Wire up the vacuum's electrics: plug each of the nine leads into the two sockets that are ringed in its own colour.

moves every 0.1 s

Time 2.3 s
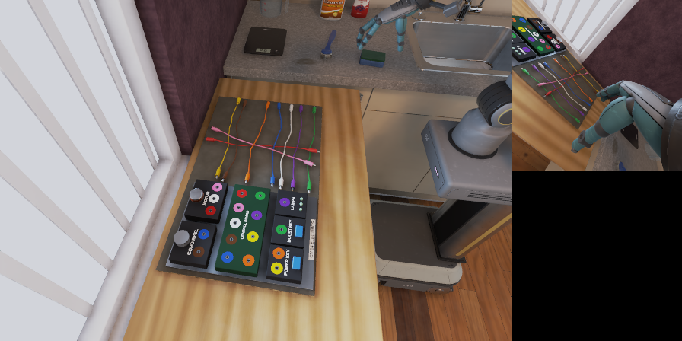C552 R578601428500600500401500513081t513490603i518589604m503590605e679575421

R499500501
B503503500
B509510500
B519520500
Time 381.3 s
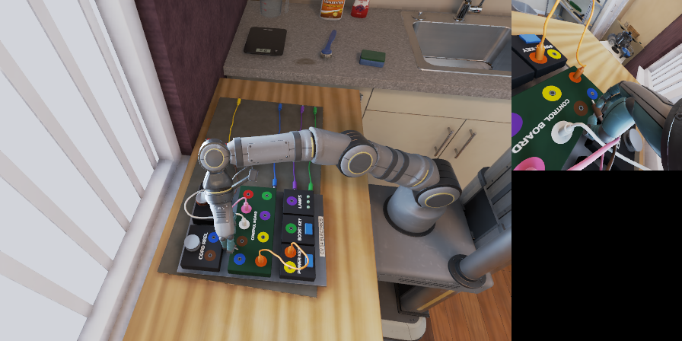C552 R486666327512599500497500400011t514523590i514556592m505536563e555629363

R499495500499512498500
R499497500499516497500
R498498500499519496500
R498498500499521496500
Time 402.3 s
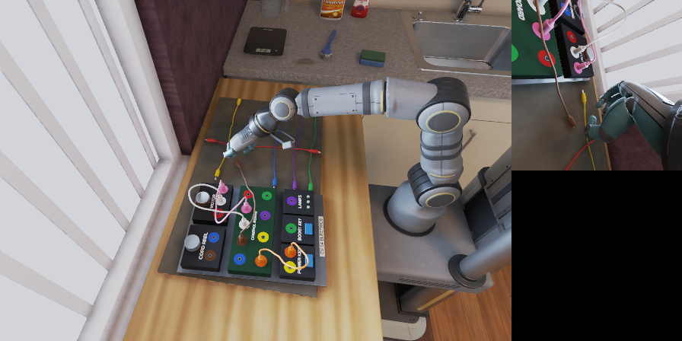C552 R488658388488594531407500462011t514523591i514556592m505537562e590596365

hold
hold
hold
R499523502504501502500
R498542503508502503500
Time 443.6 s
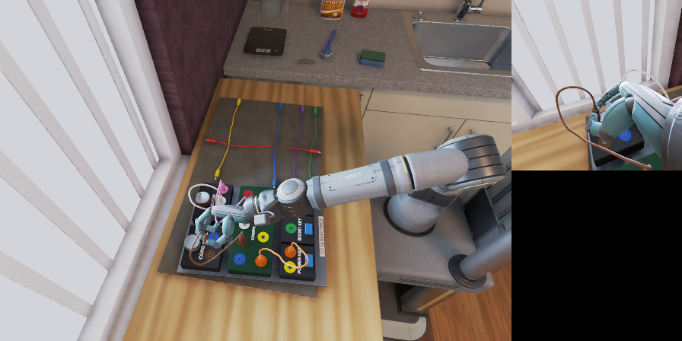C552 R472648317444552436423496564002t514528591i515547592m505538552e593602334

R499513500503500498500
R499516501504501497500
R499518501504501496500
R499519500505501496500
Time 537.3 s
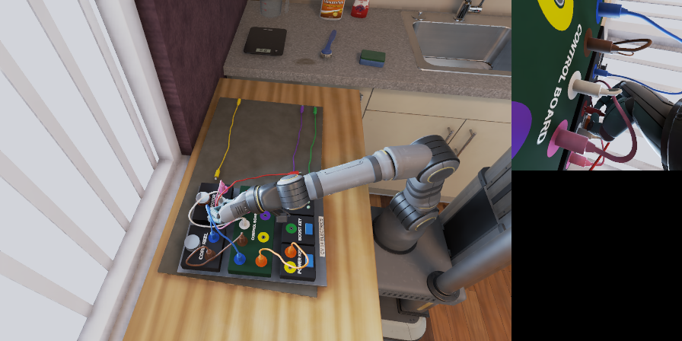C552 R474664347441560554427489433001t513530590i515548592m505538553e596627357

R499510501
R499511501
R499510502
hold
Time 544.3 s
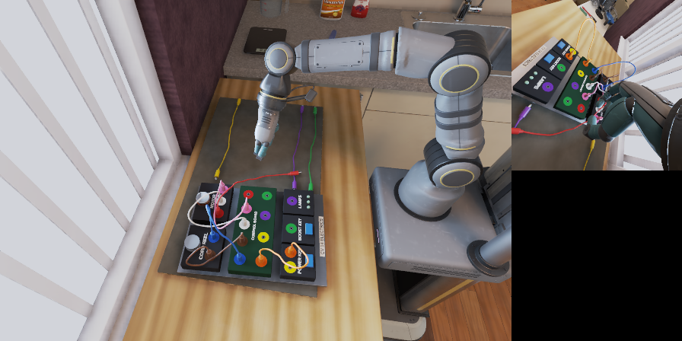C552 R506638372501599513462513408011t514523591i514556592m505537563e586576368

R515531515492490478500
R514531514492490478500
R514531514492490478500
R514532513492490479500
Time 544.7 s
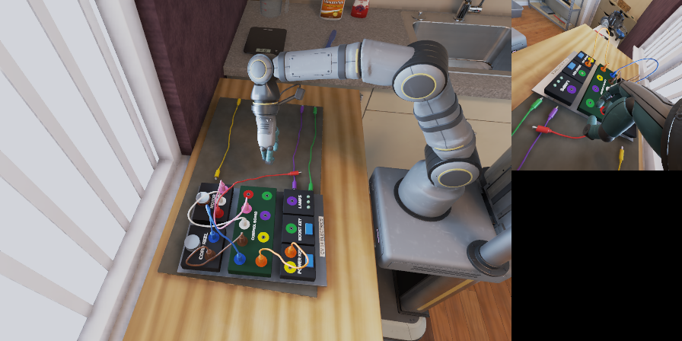C552 R512648377524597505476511403011t514523591i514556592m505537563e575583373

R514532513492490479500
R514532513492490479500
R514532513492490479500
R513530512492491480500
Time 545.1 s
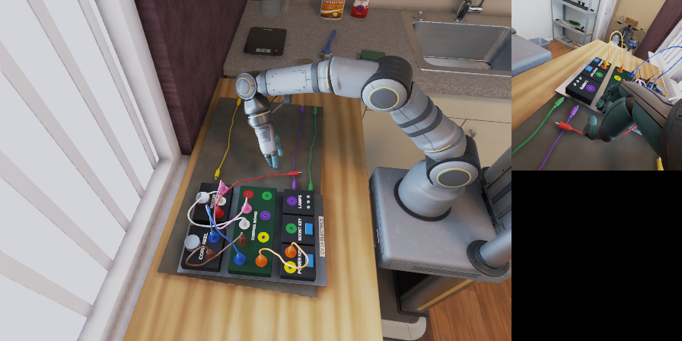C552 R517658381546589501490506401011t514523591i514556592m505537563e565594378

R512526510493492482500
R509520508495494486500
R507514505497496491500
R504508503498498495500
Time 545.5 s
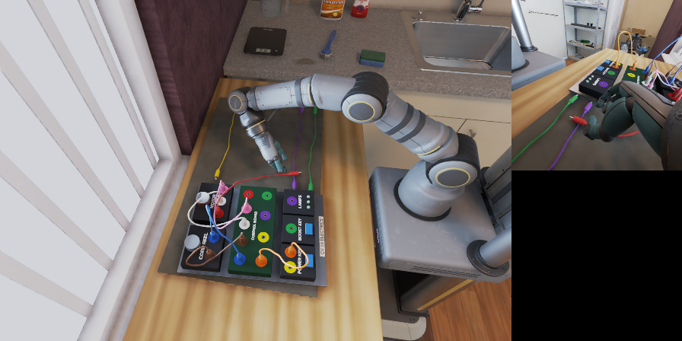C552 R521665383561579499498500400011t514523591i514556592m505537563e559605382

hold
hold
hold
R502503500500500499500
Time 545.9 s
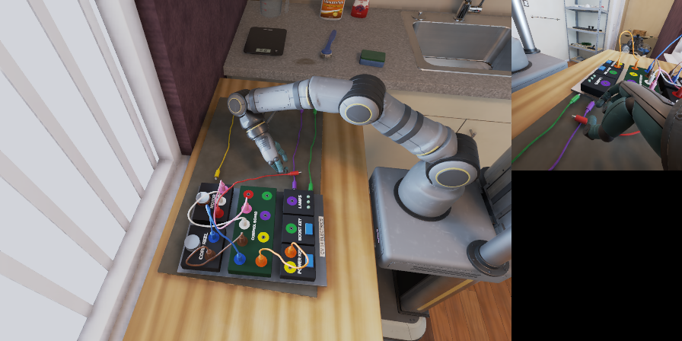C552 R521666384563578499499499400011t514523591i514556592m505537563e558606382

R505507500500500498500
R508513500500500497500
R511516500500500496500
R512519500500500495500
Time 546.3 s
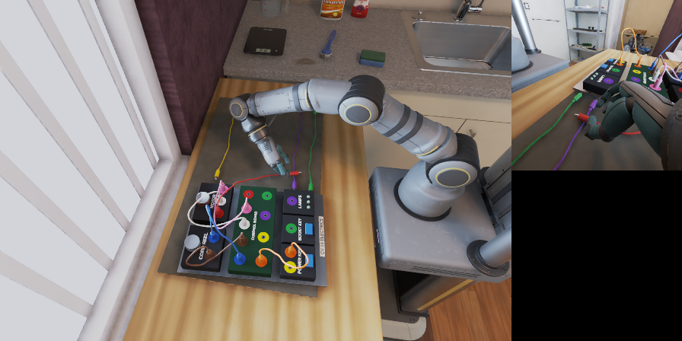C552 R524670383565576499499499400011t514523591i514556592m505537563e558607382

R511518500
R508516500500500497500
R504513500
R502510501
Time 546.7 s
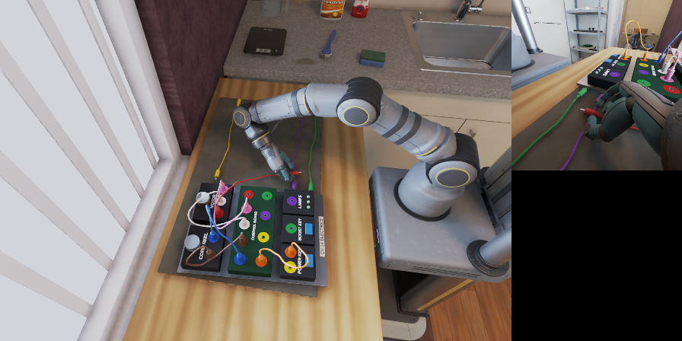C552 R527675383568573499499499400011t514523591i514556592m505537563e557608382

R500507501
hold
R500501500
hold
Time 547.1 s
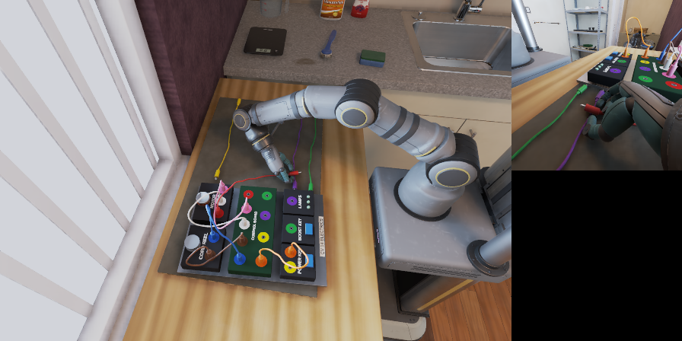C552 R527677384568573499499499400011t514523591i514556592m505537563e557609383

hold
hold
hold
hold
Rt500504500i501495500
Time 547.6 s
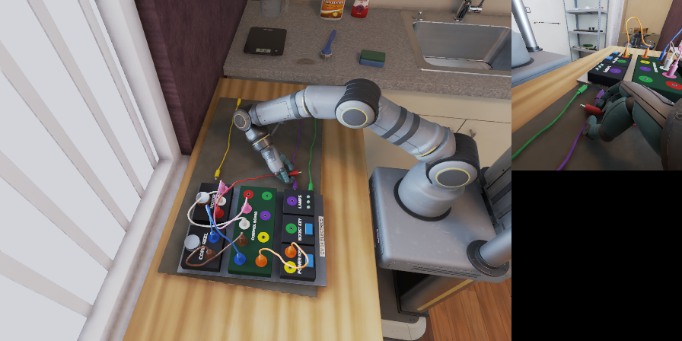C552 R527677383568573499499499400011t514523591i514556592m505537563e557609383

hold
R501500500i501495500
Rt500502500i500495500
Rt500502500i500495500
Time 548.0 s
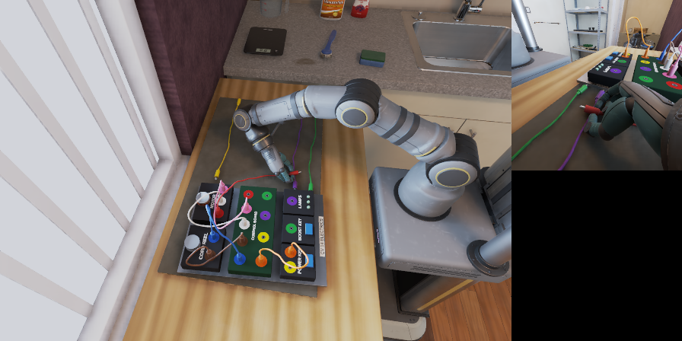C552 R527677383568573499499499400004t515527591i515551592m505537563e557609383

R500500501i500495500
Rt500500499i500497499
Rt501506496i502492495m500500498
Rt502511493i503488492m500500497
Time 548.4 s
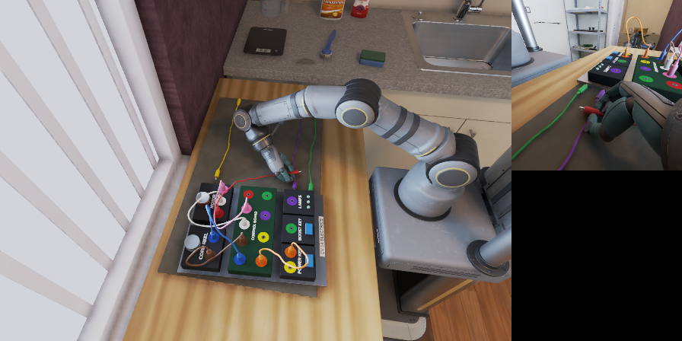C552 R527677383568573499499499400003t515527591i515548592m505537562e557609383

Rt502514493i503487492
R500498500m500500497
R499494500m500500497
R497489500
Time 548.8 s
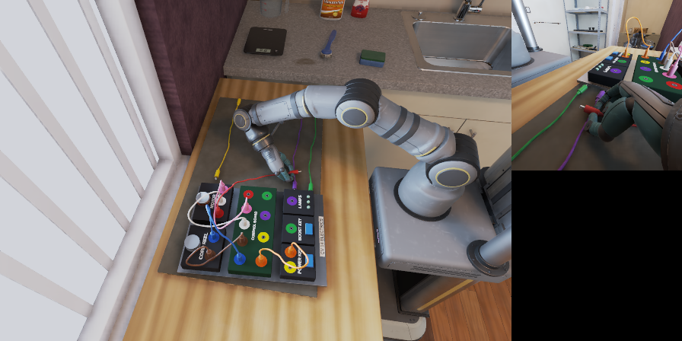C552 R527677383568573499499499400001t515528590i516546591m506537559e557609383

R495485501m500500497
R495484501
R496486501
R497490500m500500498
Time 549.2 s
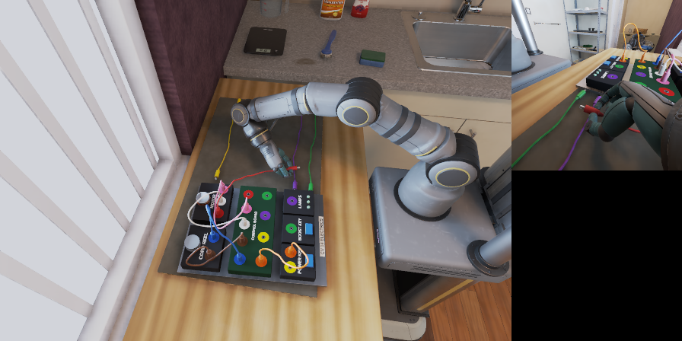C552 R525672384568573499499499400001t515528590i516546591m506537556e557608382

hold
hold
R500499500m500501498
hold
hold
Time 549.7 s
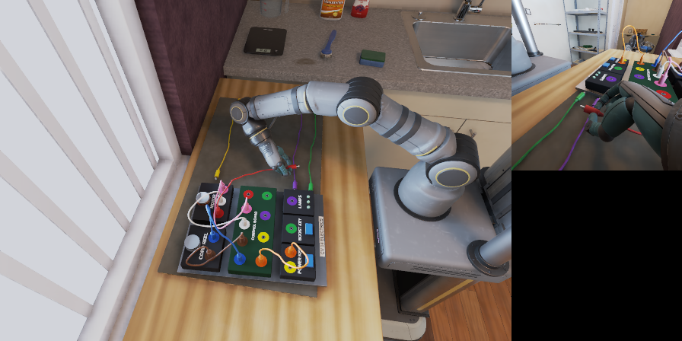C552 R525671384568573499499499400002t515528590i516546591m506538553e557608382

R500496500502502503500e503491494
R499493499505504507500
R498489498508507511500
R497486497511509515500
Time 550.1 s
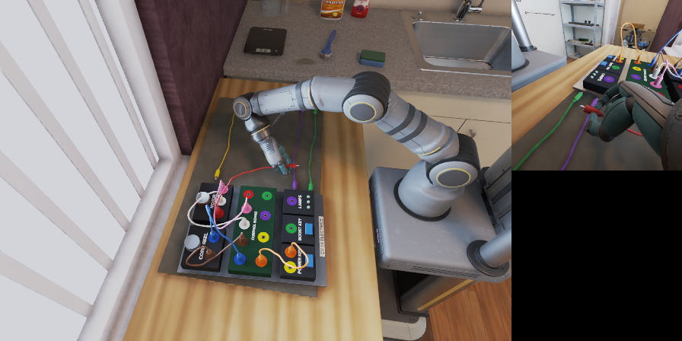C552 R524669383562578500494505400002t515528590i516546591m506538553e559603380

R496484496512510517500
R496482496512510518500
R496482496512510518500
R496483496512510518500
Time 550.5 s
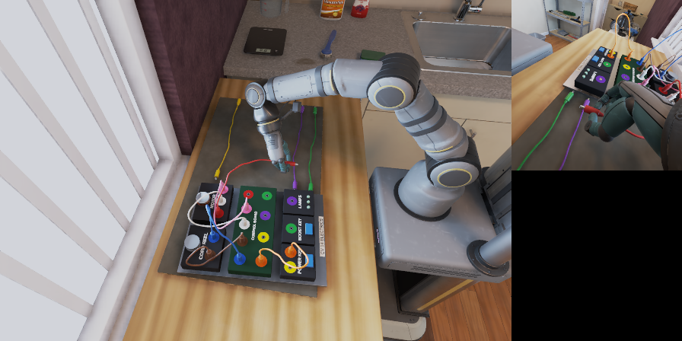C552 R522664382545589506480516403002t515528590i516546591m506538553e568590376

R496484496513511518500
R496484496513511518500
R496484496513510518500
R495484495512510518500
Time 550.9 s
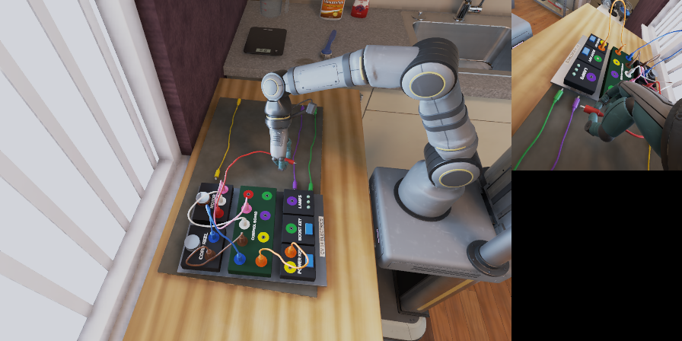C552 R521659381530594514466524409002t515528590i516546591m506538553e579580371

R494485494512510518500
R494486494512510518500
R493487494512510518500
R493488494512510518500
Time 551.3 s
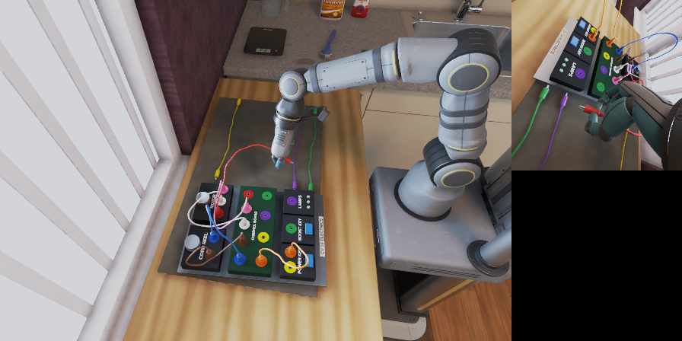C552 R518654379511596526449528419002t515528590i516546591m506538553e591574367

R491489493513511518500
R489489492513511518500
R485488490513510518500
R482488488513510518500
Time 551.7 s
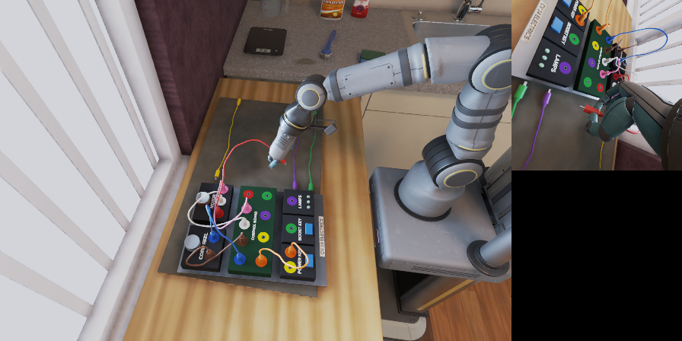C552 R513651377496591540434528430002t515528590i516546591m506538553e601571364

R479490487512510518500
R477491486512510519500
R475493485512510519500
R475494484512510519500
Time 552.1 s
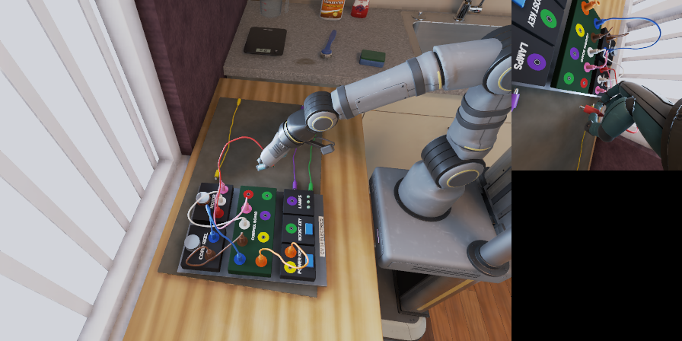C552 R506648373484582554421522442002t515528590i516546591m506538553e604570363

R475495483512510518500
R475495484512510518500
R474495484512510519500
R475496485512510519500
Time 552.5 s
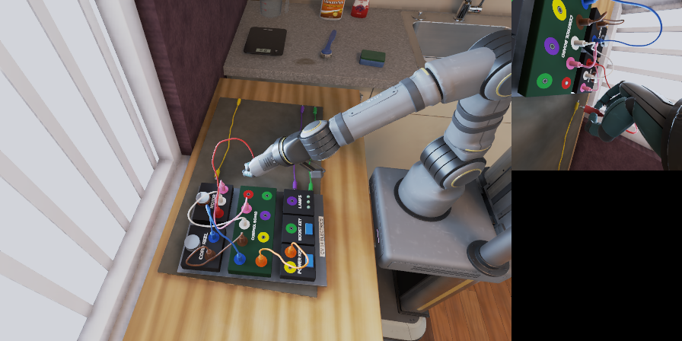C552 R498646368476570568412514455002t515528590i516546591m506538553e600571360

R480503486512509519500
R486511487510508517500
R492515489508506513500
R497516492505504509500
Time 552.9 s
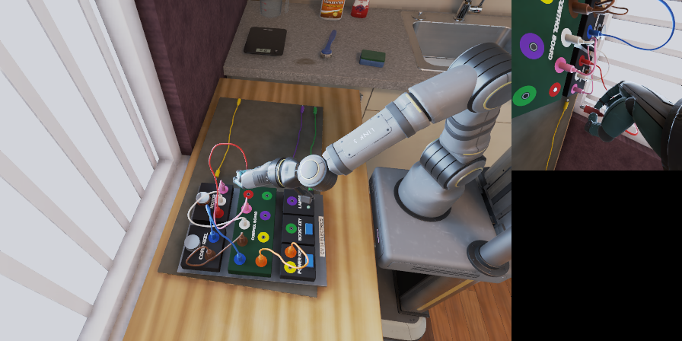C552 R493649364472558577407504463002t515528590i516546591m506538553e593573355

R499511496503502506500
hold
hold
hold
